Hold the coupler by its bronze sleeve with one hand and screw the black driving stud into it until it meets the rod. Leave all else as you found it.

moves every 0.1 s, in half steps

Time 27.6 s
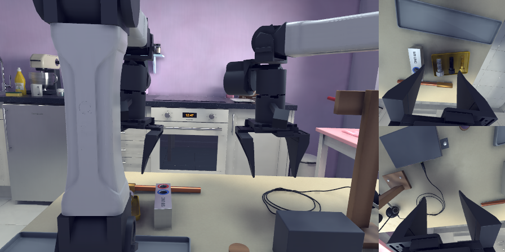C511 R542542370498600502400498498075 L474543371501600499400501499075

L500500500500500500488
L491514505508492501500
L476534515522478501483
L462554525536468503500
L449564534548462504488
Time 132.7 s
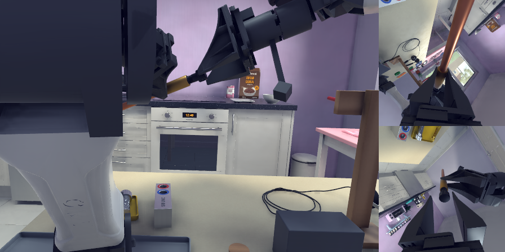C511 R507491376408530526467478408046 L492500383568535564482423561021

R499464526698444453500
R497454522699444455500
R498446514699444455500
R499442504701444455500
R498438498701442457500
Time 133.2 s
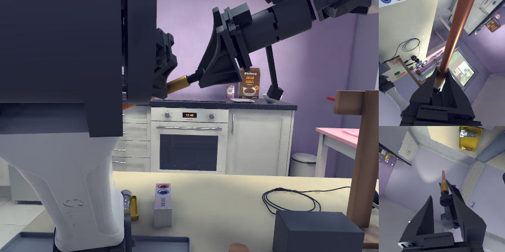C511 R505490378408530525505572431046 L492500383568535564482423561021

R501450490699440457500
R502464484691442458500
R504470486653454467500
R502470486
hold
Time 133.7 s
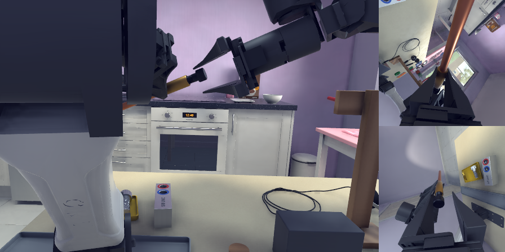C511 R505491376408532523536593511046 L492500383568535564482423561021

R501454490542490501500
hold
hold
R507470491511498505460
R507474493509498505460
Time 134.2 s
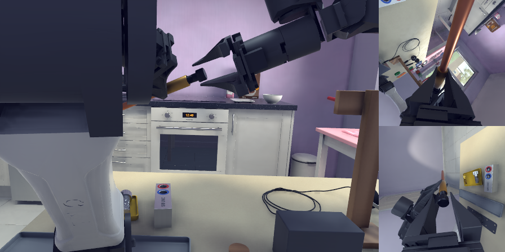C511 R505488376408530524536591522027 L492500383568535564482423561021

R507474493507498505463
hold
R507478493499502506500
R511506495461516507500
R514534498414534509500
R515542494368548519500
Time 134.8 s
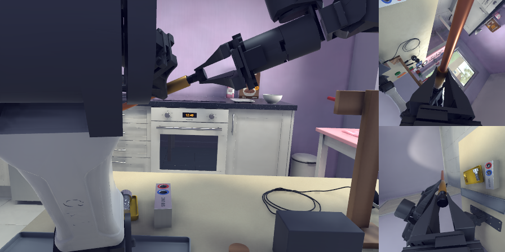C511 R505489376408531524533594508023 L492500382569535564482423561021

R513540492337558525500
R512540487318566533500
R510536483310570536500
R507530477307570540500 L491446519
R503524474307568544500
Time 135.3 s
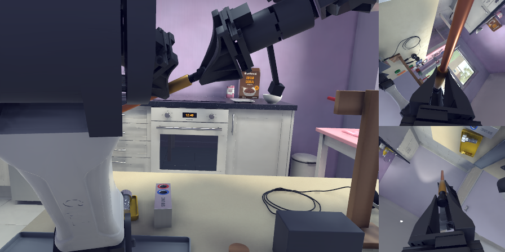C511 R506491376409532526501565424023 L493500382570534563481424562021

R495508473306564550500
R489494474308562554500
R487494476307560556500
R489492476307560556500
R493472475309558558500
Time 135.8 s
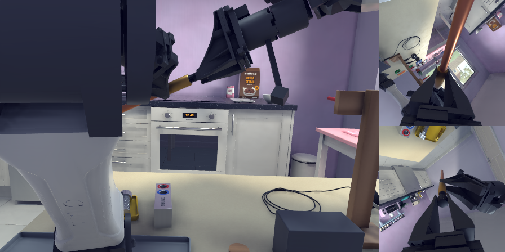C511 R505492375409531528462469413023 L493500382570534563481424562021

R495454477310556562500
R496448481310556566500
R498446486310556566500
R500452484310560564500
R504462484319560561500
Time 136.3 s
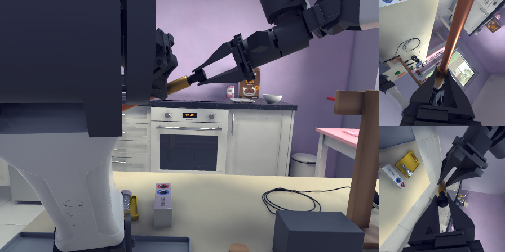C511 R504491374409532528466406497023 L492500382568535564482423561021

R506466487356548550500
R507470491401532536500
R507470495
hold
R507474495483506510523
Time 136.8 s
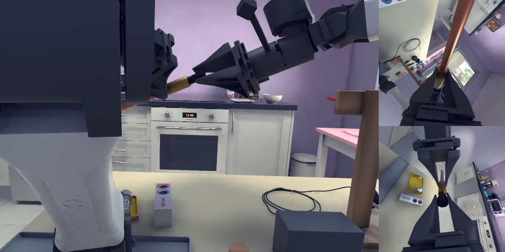C511 R504490373409532528484413548023 L492500382568535564483423561021

R511480493489500511500
R515490494499492508500 L494444517528500506500
R517518492534476490500
R517544492576460472500
R519548507620450459500
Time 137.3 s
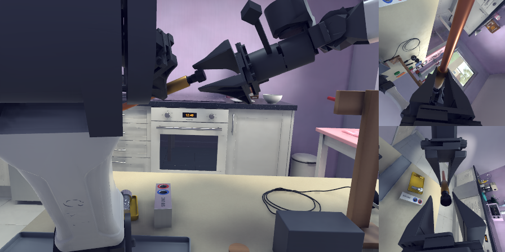C511 R506493373409532525479410537046 L492500382568535564481423561021

R518544516650444451500 L496444518
R511532522668438449500
R507528521678434446500
R507520525685434445500
R506514529687434445500 L496444518529502510500
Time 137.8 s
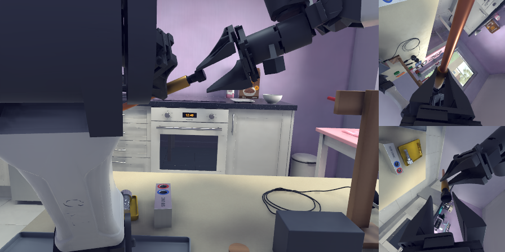C511 R507493375408531526460426447046 L492500382568535564481423562021

R505500527690436446500
R501486524692438446500
R499472524696440451500
R499460524698444453500
R497450520699444455500
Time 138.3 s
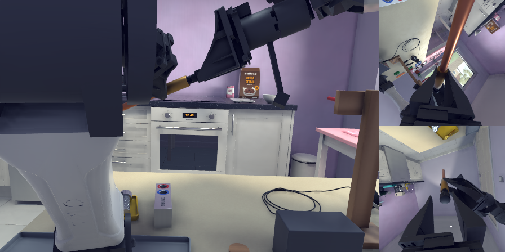C511 R506491377408530525480519404046 L491500382568535564481423562021

R498440514701444457500
R499438504701444457500
R501440494701444457500
R502452488699442457500
R502466484691444458500
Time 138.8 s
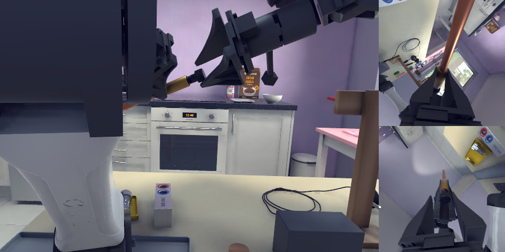C511 R505489377407530524521592467046 L491500382568535564481423562021

R504472486653456467500
hold
hold
R501454492542490501500
hold
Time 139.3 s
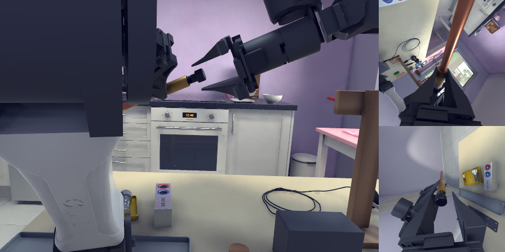C511 R505489376408531524536591520046 L491500382568535564481423562021

hold
R507470491511498505460
R507472491509498505460
R507472491507498505460
R507470491507498507500
R507476493499502506500
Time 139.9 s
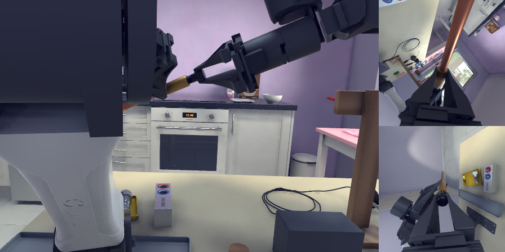C511 R505489376408531524536591522023 L491500383568535565481423561021

R511504495461516507500
R514532498414532511500
R515540496368548519500
R515540492335558527500
R511538489318564533500
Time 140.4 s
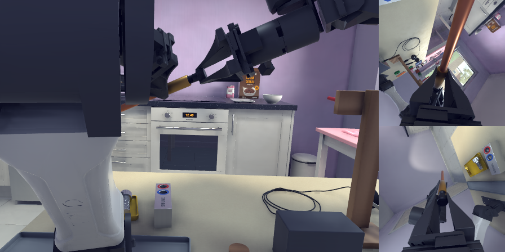C511 R505490377408531525525593475023 L492500382569535564481424562021

R510536483310568536500
R507532477305568539500
R504524472305566543500
R495512473304564549500
R491498475306562554500
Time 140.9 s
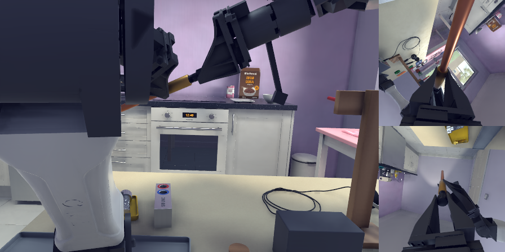C511 R506491376409531526483531406023 L492500382569534564481423561021

R489496474305560556500
R489492472305560556500
R493476473305558558500
R495462475307556562500
R497454479308554564500
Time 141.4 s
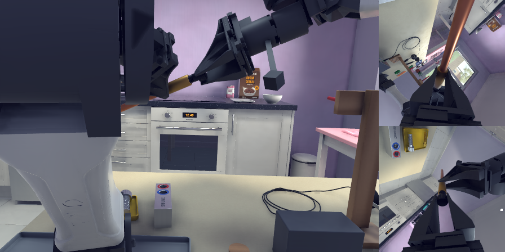C511 R505492375409531528458433438023 L492500382569534564481423561021

R496452481310554564500
R501458480310558562500
R503468480317558557500
R504472482355546548500
R505474489399532533500
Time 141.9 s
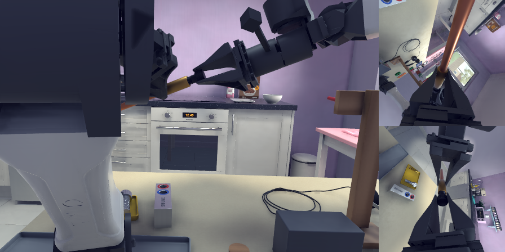C511 R504491373409530528479408532023 L492500382568535564483423561021

hold
hold
R511482493482500512523
R515492494495490509500
R517520494531476492500
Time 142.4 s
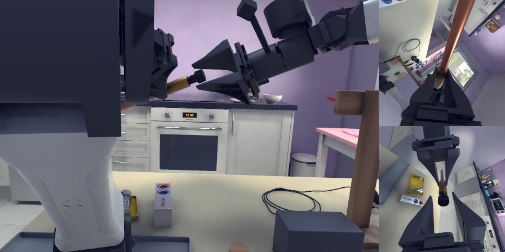C511 R505491373409531526485414549046 L492500383568535564482423561021

R515544494574460473500
R517546508620452461500
R514542520651446453500
R507530523670440449500 L494444517
R505524523680436447500
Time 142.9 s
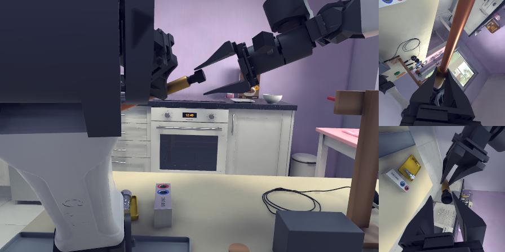C511 R506494374408531525465408485046 L492501382568535564482423561021

R505518525687434445500
R504510529688436446500
R503498527692438446500
R501486524694440448500
R499474524696442451500
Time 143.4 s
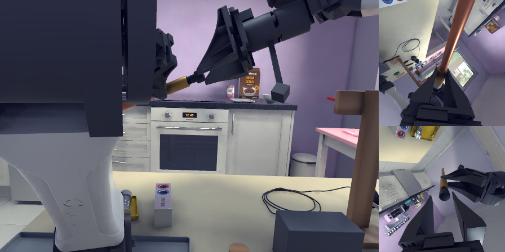C511 R506491377407528525468478408046 L491501383568535565481423561021

R499462522697446455500
R500448518699446457500
R501438510701446459500
R500436500701446459500
R499438494703446460500
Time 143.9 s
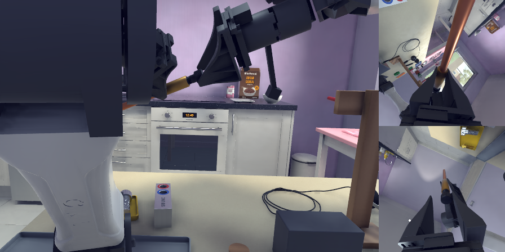C511 R505489378407528524505573431046 L491501383568535565481423561021

R500452488701444457500
R502468484693446458500
R504474486653458467500
hold
R501460490569482493500
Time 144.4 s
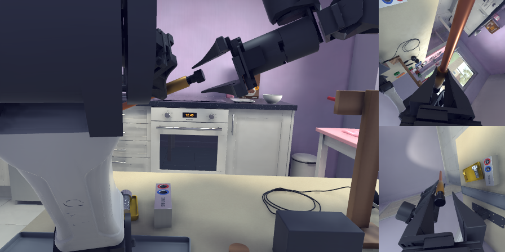C511 R505491377408531523535593511046 L491501383568535565481423561021

hold
hold
R507466491517498506460
R507472493511500505460
R507476493507500505465
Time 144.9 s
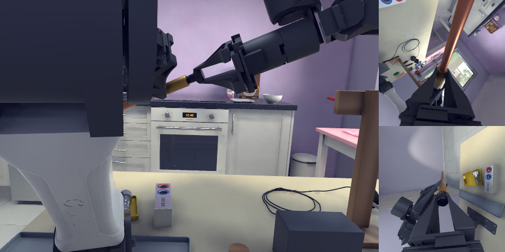C511 R504489377408530524535591522023 L491500383567535565481423561021

hold
R505474491501500508500
R509504495461514509500
R512534498414530511500
R513542496368546519500
R513542494335556525500
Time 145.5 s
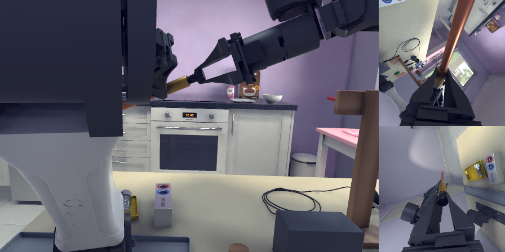C511 R505490377408530524529595494023 L492500382568535564482423561021

R509540489317562531500
R508536483308566536500
R505532476305566539500
R502524472303566541500
R495510473304562547500
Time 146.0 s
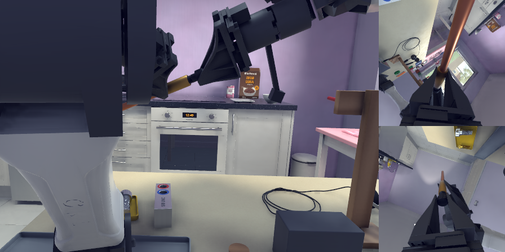C511 R505492377408531525493549413023 L492500382569534564481423561021

R489496474304560553500
R489496474304560553500
R487496474304558553500
R491478475305556556500
R495458477309554560500
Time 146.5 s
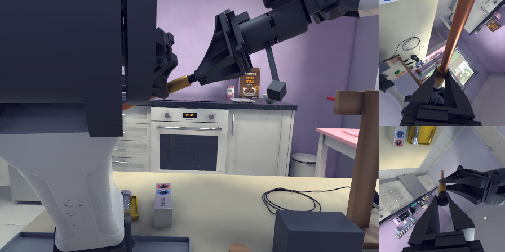C511 R505492375409530527461450423023 L492500382569534564481423561021

R497450479309554562500
R496448483308556564500
R500456482309558562500
R502466482317558557500
R502470484355546546500
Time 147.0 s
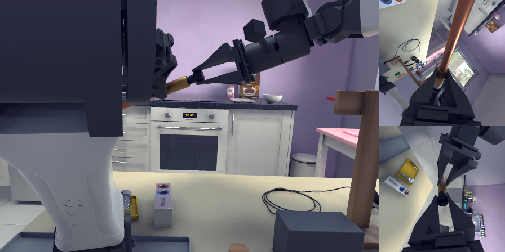C511 R504491373408530527474405516023 L491500383568535564482423561021

R505472491399532533500
hold
hold
R505478493
hold
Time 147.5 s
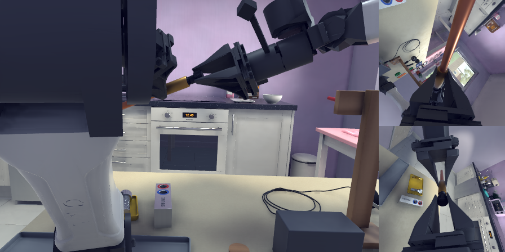C511 R504491373409530527486414549023 L491500383568535565482423561021

R507480493495500507523
R511482493497496510500
R515490494503488506500
R517518494535476492500 L496444516528502506500
R515544496578462474500
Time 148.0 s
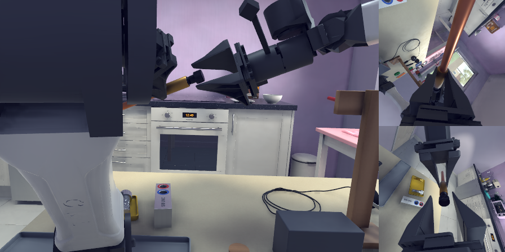C511 R505491373408530524484413546046 L491501382568535565482423561021

R515552510620452461500
R514548520651446453500
R507534525670440451500
R505526525680438451500
R505518527686436449500
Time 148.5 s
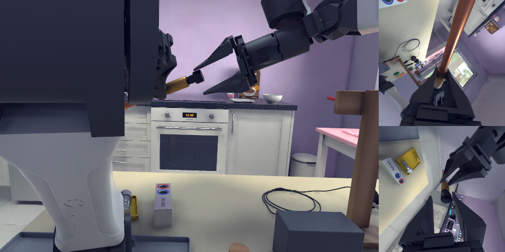C511 R506494375408530524463414465046 L491501382567535565481423562021

R504510529690438448500
R505492527692440450500
R503476521696442453500
R501466522697444455500
R499458522699446457500
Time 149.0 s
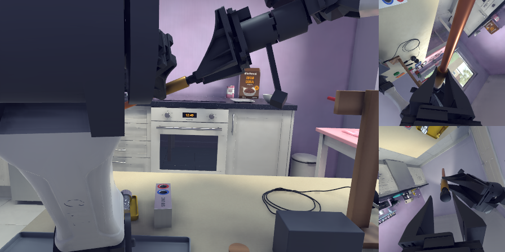C511 R505492378407528523475497403046 L491501382567535565481424562021

R498446518701448459500
R499440510703448460500
R502448496701446459500
R505460489693446460500
R505466491653458469500
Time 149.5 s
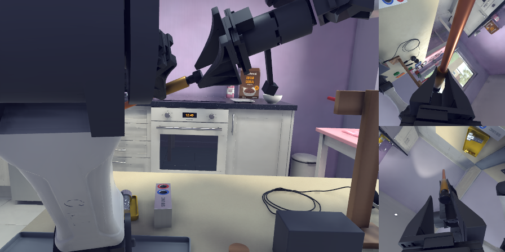C511 R504490377407528522513583446046 L491501382567535565481424562021

R505466495609472480500
R502462500
hold
R504462497526496505460
R505468495515498506460
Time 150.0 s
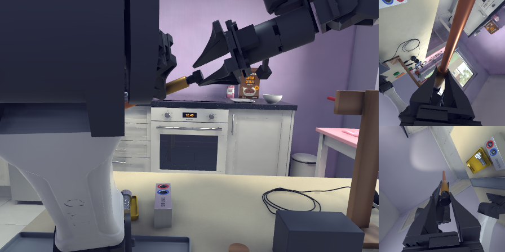C511 R504490378407530522525594477025 L491500383567535565481423561021

R507472493511498505465
hold
R505470493503502508500
R507502491463514509500
R510534487414528511500
R510540481368544519500
